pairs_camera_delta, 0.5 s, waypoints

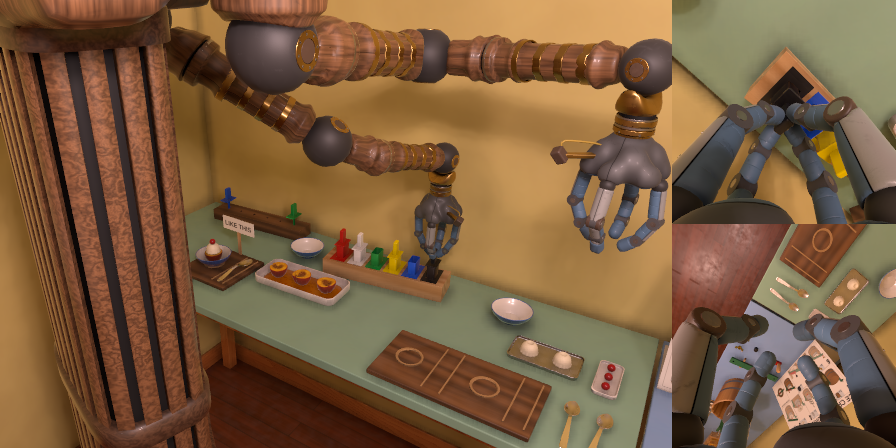R 465 20 957, -1 90 44, 72 -30 63, 55, tips 0 -37 179, 27 0 179, 0 37 179, -27 0 179. L 285 77 1613, -1 90 44, -45 39 -81, 16, tips 0 18 178, 12 0 178, 0 -18 178, -12 0 178. Base. Camera 898, 1 -90 -43

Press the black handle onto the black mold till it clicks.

R: position x=+3 y=+1 z=+4 rotation rx=+0.0 ry=+0.0 rz=+0.0 grip=-1 index index_x=-1 index_y=+0 index_z=+0 middle middle_x=+0 middle_y=+0 middle_z=+0 ring ring_x=+0 ring_y=+0 ring_z=+0 | L: position x=+0 y=+0 z=+1 rotation rx=-0.2 ry=-0.1 rz=+0.1 grip=-14 thumb thumb_x=+0 thumb_y=-32 thumb_z=-23 index index_x=-46 index_y=+0 index_z=-41 middle middle_x=+1 middle_y=+46 middle_z=-38 ring ring_x=+45 ring_y=+0 ring_z=-41 | base forward=+0 left=+0 turn_left=+0.0
